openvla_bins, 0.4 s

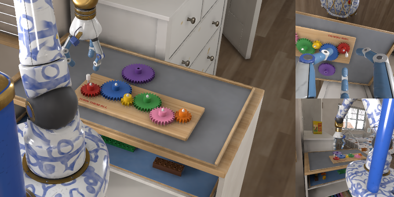R -183 -114 1470, -6 80 60, -72 -45 53, 67, tips 0 -42 147, 36 20 147, -36 21 147. Base. Camera 963, 5 -79 -61

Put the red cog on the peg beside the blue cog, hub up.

123 123 107 128 128 128 219 128 110 128 144 137 128 112 137 128 128 128 128
